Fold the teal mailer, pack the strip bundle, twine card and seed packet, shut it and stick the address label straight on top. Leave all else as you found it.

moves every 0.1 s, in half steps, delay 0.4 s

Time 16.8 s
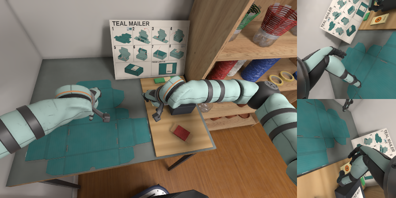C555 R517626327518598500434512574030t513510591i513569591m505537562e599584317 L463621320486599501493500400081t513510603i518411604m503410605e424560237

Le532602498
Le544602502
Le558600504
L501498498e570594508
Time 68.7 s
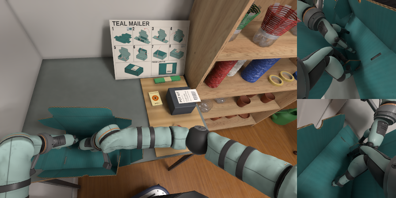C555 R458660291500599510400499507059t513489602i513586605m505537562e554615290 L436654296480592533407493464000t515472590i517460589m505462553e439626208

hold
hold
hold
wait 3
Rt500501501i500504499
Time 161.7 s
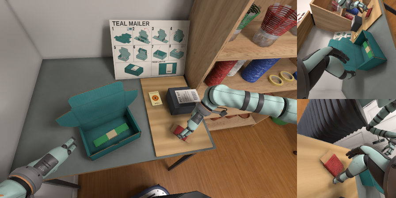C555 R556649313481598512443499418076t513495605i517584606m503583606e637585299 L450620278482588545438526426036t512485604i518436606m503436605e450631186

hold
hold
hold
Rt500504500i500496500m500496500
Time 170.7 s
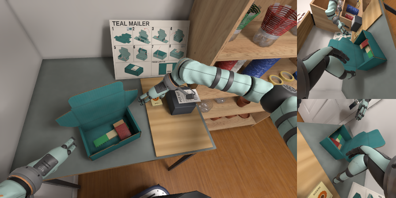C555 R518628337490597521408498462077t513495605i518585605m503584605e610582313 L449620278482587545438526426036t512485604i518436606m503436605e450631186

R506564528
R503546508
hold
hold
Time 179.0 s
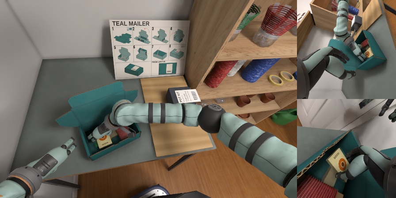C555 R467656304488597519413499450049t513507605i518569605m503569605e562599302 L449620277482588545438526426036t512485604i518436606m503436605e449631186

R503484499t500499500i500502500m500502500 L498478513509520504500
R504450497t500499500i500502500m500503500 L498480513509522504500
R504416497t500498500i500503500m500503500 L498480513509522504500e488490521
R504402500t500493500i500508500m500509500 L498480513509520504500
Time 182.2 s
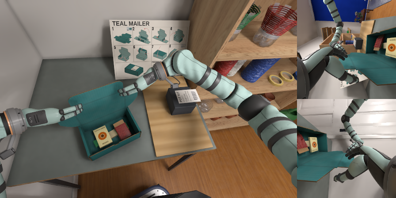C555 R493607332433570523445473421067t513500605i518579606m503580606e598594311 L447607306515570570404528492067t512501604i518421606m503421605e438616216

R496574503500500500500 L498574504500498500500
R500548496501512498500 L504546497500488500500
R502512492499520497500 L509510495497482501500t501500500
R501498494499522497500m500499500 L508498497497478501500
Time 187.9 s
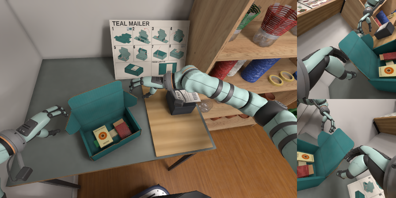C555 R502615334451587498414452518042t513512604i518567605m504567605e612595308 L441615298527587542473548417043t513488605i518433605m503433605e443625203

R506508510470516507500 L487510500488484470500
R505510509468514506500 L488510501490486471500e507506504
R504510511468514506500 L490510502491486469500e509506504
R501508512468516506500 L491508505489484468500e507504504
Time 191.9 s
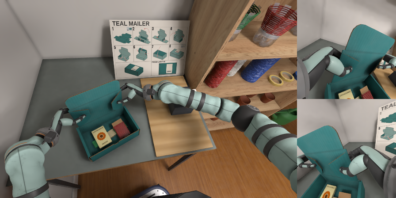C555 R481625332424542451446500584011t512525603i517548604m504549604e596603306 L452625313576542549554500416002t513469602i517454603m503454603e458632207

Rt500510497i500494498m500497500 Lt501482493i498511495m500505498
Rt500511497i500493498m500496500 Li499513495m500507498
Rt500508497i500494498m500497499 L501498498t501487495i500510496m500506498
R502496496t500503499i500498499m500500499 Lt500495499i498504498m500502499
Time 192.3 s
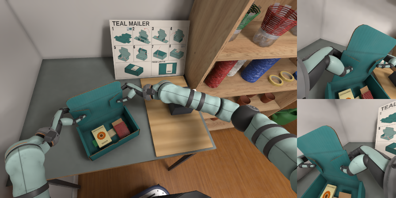C555 R481625332424542451446500584004t513529603i517545603m504546603e595603306 L452625313576542549554500416003t513470603i519455603m504454603e458632207

R503496495t500499500i500501500m500502500 L502496496t500500499i497499499m500499499
R504496496t500499500i500502500m500502500 L501496494t500501500i499498500m500498500
R507496495t500498500i500503500m500503500 L500498491t500501500i499498500m500498500
R509496495t500499499m500503499 L498498490t500502500i500498500m500497500
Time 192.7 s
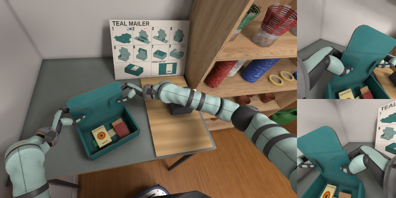C555 R481625332424542451446500584003t512529603i518544604m503545604e595603306 L452625313576542549554500416003t513471603i519455604m504455604e458632207

R510496498t501495500i500507500m500508500 L496496489t500505500i500494500m500492500
R512496499t501488500i500516500m500513500 L495496488t500512500i500485500m500485500
R513496500t501480500i499524500m500519501 L495496488t501519500i501477500m500479500
R515496501t501473499i499524500m500520501 L493498488t501525499i501476500m500482501
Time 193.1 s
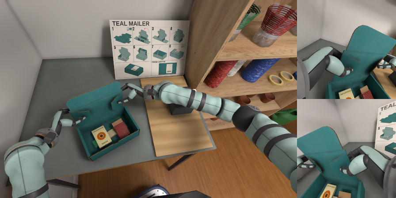C555 R482625332424542451446500584011t512526604i518548604m503549604e596603306 L452625312576542549554500416009t512474604i517452604m504451604e458632207

R516496503t501473498i500515500m500516501 L491498487t501526498i501484501m500485501e500502496
R517496506t500488499i500506500 L487496487t501520497e497502496
R520498510t500501501 L480496486t500502500i500499500
R523498516t500506502 L474498485t500493502i500501500
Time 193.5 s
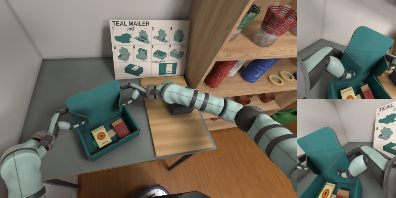C555 R485625332424542451446500584043t513511604i518568605m503565605e598603306 L451625310576542549554500416042t513489604i517433605m504434605e457632205

R531496522t500506501 L467498481t499491502
R548496533t500505500 L450498471t500493501
R559496538 L439496461
R540496522 L460496472
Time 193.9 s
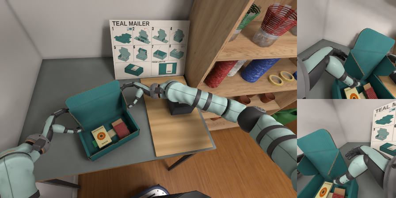C555 R489625335424542451446500584070t513495604i517578605m503577605e601603306 L447625307576542549554500416072t513507603i518422605m504423606e456633203

R515498505
L499498497
hold
R503490499503500499500t500505500i500495500m500497500 L503498499499500502500t500502500i500498500m500498500
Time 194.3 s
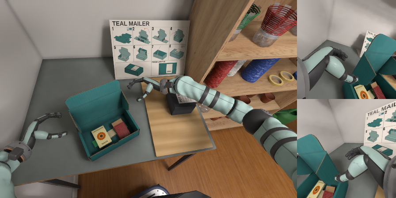C555 R499625342424542451446500584064t513501604i517578605m503578605e606604304 L436625301576542549554500416064t513499604i518423605m504422606e450631199

R506464501512502490500t500510500i500490500m500492500 L506506496490506506500t500508500i500492500m500492500
R509436504520504481500t500513500i500487500m500488500 L510514494479512510500t500510500i500491500m500490500e480486508
R513424506524506478500t500506500i500494500m500489500 L511518492476514513500
R512424504524506478500t500505500i500495500m500495500 L512518493476514513500t500504499i500497499
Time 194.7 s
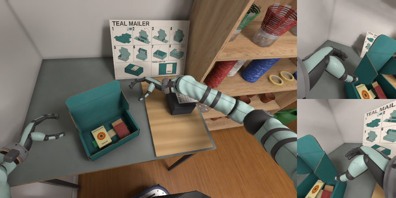C555 R500625342424543451446500584064t513501604i517578605m503578605e607605304 L435625301576542549554500416063t513498604i518423605m504422606e449630198

R502434496525504477500t500499500i500499500m500500499 L512518493476514513500
R489442490525504477500t500508499i500494499m500498499 L514518494475514514500
R478452485525504477500t500501500i500498500m500498500 L517522497475514514500
R472460480525506477500t500505500i500497500 L521528502478514514500i500497499
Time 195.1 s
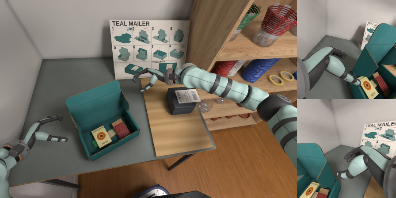C555 R502613344429559462449494586041t513512604i517566605m503566605e612590310 L437630299576554535547491412081t513508604i518413605m504413606e445628199

R468466475526506479500t501512498i500492499m500495499 L536540513482510509500
R464470473526504479500t500499500i500501500m500500501 L547544523490506506500
R460472472525504477500i500503501m500501501 L533526514496504503500
R461472470525506477500t499493501m500502501 L512506504
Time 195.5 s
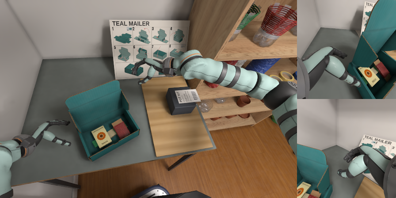C555 R499602343440577477450486585035t513516604i517563605m503564605e610579314 L440636298573567516539479410081t513509603i518416606m504412606e440623202

R460472469526506479500
R460472469526506479500
R459474471525506477500
R457476470525506477500
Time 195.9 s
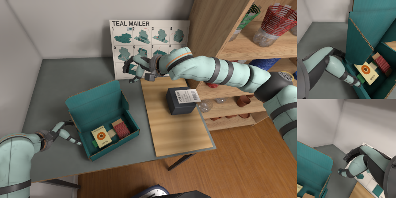C555 R491596338454589496450478584033t513517604i517562605m503563606e599573317 L447643301571570508536474410081t513509603i518415605m504412606e442624206

R448478461524504478500 L503496499
R436486453522504482500e400470477
R429500449515504487500
R431510450
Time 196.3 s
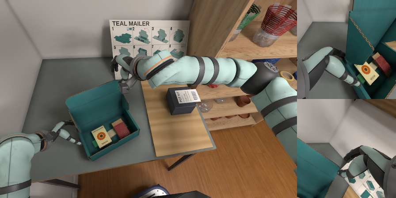C555 R482591332470594515450471581036t513515604i517563606m503563606e583567318 L447643301571570508536474410081t513509603i518414605m504412606e442624207

R458506468
R490500488
hold
hold
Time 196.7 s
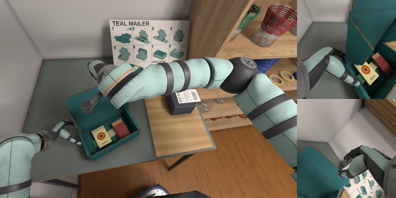C555 R468590323482594529448466579036t513515604i517563606m503563606e563561313 L447643301571570508536474410081t513509603i518414605m504412606e442624207

hold
hold
R502516501t500505501i500494500m500494500 L509506500
R504532506 L516514503
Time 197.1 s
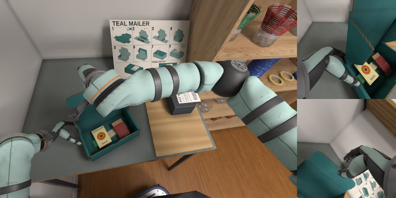C555 R464591321482594529448466579036t513515604i517563606m503563606e557562311 L447643301571570508536474410081t513509603i518414605m504412606e442624207

R504532504t500505500i500494500m500494500 L515514501
R506526501t500506500i500494500m500494500 L511508496
R504516500t500506500i500494500m500494500 L507506495
R501506498t500505500i500494500m500494500 L505506494
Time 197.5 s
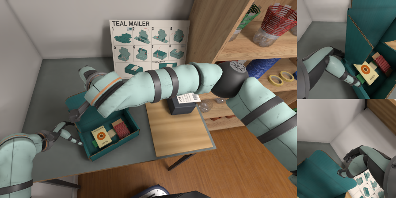C555 R464594321482594529448466579031t513517605i517561606m503561606e557563311 L448645302571570508536474410081t513509603i518414605m504412606e443624207

Rt500506500i500493500m500494500 L504504496
R503498499t500506500i500493500m500494500 Lt497498501
Rt500506499i500493499m500494499 Lt496498501i500498500
Rt500506499i500493499m500494499 Lt495497500
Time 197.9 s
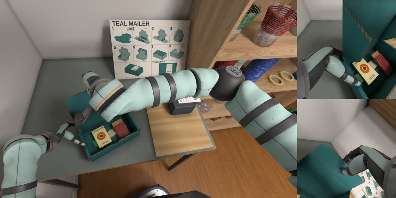C555 R464599322481594529448466579017t513524605i517553606m503553606e557567311 L450647301571570508536474410081t515510603i518414605m504412606e444625206

Rt500506500m500495500 Lt494497501
Rt500501500i500499500m500499500
Rt501508497i500495498m500498499 Lt493496500
R504498497504500502500t501515493i499490495m501496496
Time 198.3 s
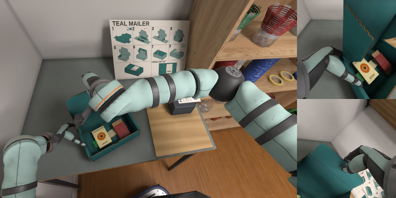C555 R464600322481594529448466579003t513530605i517545605m503546605e557567311 L450647301571570508536473410081t516511603i518413605m504412606e444625206

R509502491513500509500t502520491i499487494m501494496 Lt493496500
R514504485523500516500t502518492i499488494
R513506482529500519500t502518492i499487494m500493497e511522501 Lt492495500
R512510484529500519500e505524498 Lt492495500
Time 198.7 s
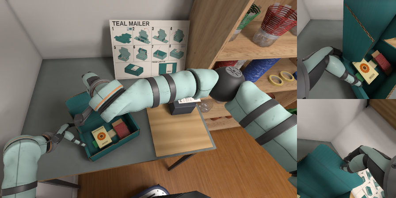C555 R464600321481594529448466578000t513532605i518544605m503544606e557567311 L450647301571570508536473410081t515511603i518412604m504412606e444625206

R511514483529500519500t501517493i496486494e504530497 Lt492494500
R508520484531500519500 Lt492494500
R507526486531500519500 Lt492494500
R510530489529500519500
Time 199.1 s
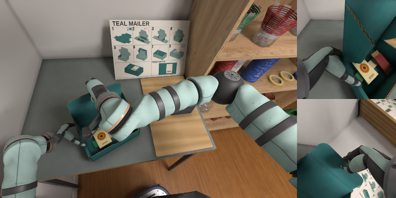C555 R466600319471584545454446571000t514533604i522543605m504544605e559571311 L450647301571570507536473411081t514510603i518412604m504412606e444625206

R509534491529500519500 Lt491494500
R508536493529500519500e496538485
R507538495529500519500e495536484 Lm499501500
R507536495529500519500e494540481 Lt491493501
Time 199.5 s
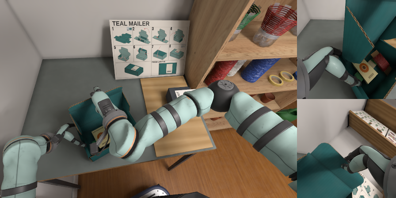C555 R468602315460567562464426556000t512536603i517546606m504546606e560578310 L450647301571570508536473410081t514509603i518412604m504411605e444625206

R507534495531500520500e493542479
R504534497529500519500 Lt490492501
R503536499529500519500t502517492i500485493
R502534501527500518500 Lt490492500
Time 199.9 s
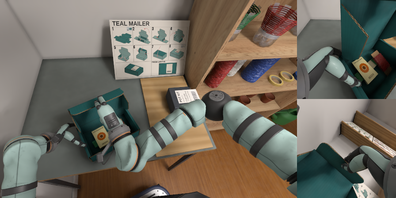C555 R470608313451545575476411537000t513536603i517546606m504546606e560587307 L450647301571570507536473411081t514510603i518412604m503412605e444625206

R502522501517500511500 Lt490493500
Lt489493500m501500500
Ri503487494m500494497
hold
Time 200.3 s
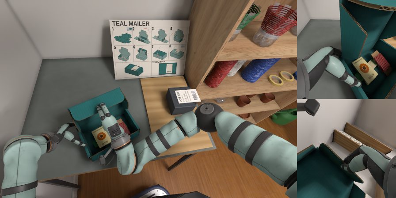C555 R470614313446519582489402516000t513534604i514545606m504545605e558596302 L450647301571570507536473411081t514510603i518412604m503412605e444625206

Lt489493500
Rt501519492i495488495
hold
Rt500520491
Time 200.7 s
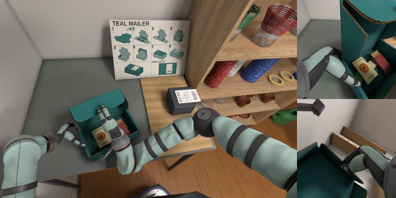C555 R470616313446513583492401510000t512534604i516544605m503545605e557599299 L450647301571570507536473411081t514510603i518412604m503412605e444625206

R501500503t501516493i500488495m501494498
R504492502490500493500t501507498i501494498m501497499 Lt490493500
R504482500478500487500t501499500i501500500m500500499
R503474499471500481500t501499500i500501500m500501500
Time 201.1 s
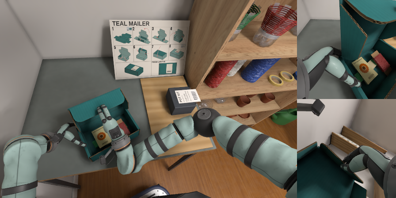C555 R470616313446513583493401511000t513534604i516545606m503546605e557599299 L450647301571570507536473411081t513510603i518412604m504412605e444625206

R503468499469500480500t500498500i500502500m499502500 Lt491493500
R505468494469500480500t500498500i500502500m500503500
R508468488469500480500t500496500i500505500m500505500
R512468481469500481500t500490500i500512499m500510500e509480513
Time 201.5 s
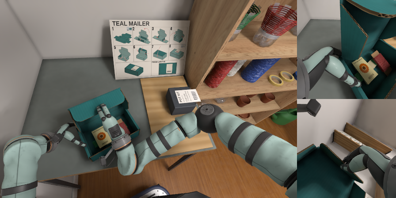C555 R471614312447525581486403521001t513532604i517546606m503546605e558597301 L450647301571570507536473411081t513510603i518412604m504412605e444625206

R516466477471500481500t500485501i500516499m500514500e506484510 Lt491493500
R512464481469500487500t500481500i500517499m500515500e508492506 Lt492493500
R505464489467498495500i500512500m501513500e504494504
R501466494465498498500e504492504
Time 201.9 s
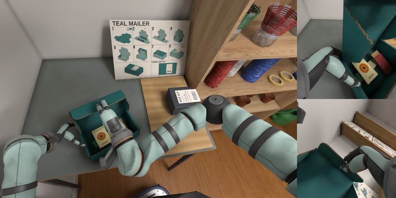C555 R472608310453552572472414543009t513530604i518551606m503551605e562591306 L450647301571570507536473411081t514510603i518412604m504412605e444625206

R499468497465498498500i500502500e503492504 Lt492494500
R498470499467498499500m500501500e503492504
R497476501466498501500e503494504
R497482505464498500500e503494504
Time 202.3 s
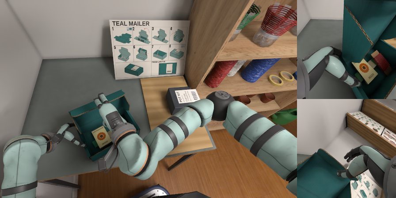C555 R474601306457571556465430562044t513511604i518569605m503568606e564589308 L450647301571570507536473411081t514509603i518412604m504412605e444625206

R496488509465498498500t499500500e502490505
R492492512467498499500e502490505
R491494513466498501500e504492504
R493496514464498500500
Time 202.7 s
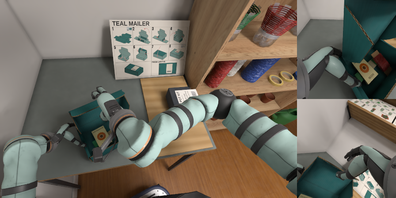C555 R473596305457584534463449578048t513509604i518569605m503570605e564587309 L450647301571570507536473411081t514510602i518412604m504412605e444625206

R493500514465498498500
R490502515467498499500
R489502517466498501500
R491504518464498500500
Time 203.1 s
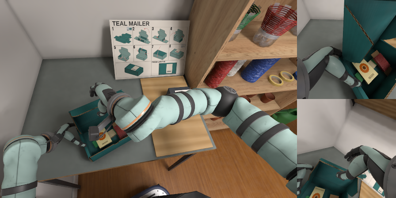C555 R471595307457590510461472588048t512509604i518569605m503570605e565585310 L450647301571570507536473411081t514510602i518412604m504412605e444625206

R491504518466498501500
R490504515466498501500 Lt492494500
R490506515465498498500
R489506517465498498500
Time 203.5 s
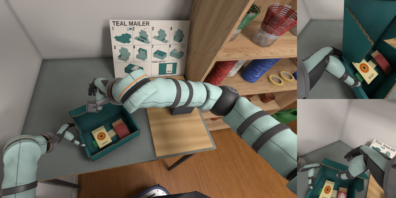C555 R469597310458589484460497592048t512509604i518569605m503570605e565585310 L450647301571570507536473411081t514510602i518412604m504412605e444625206

R489506517466500501500
R489506517466500501500
R490506515466498501500
R490510515467498499500
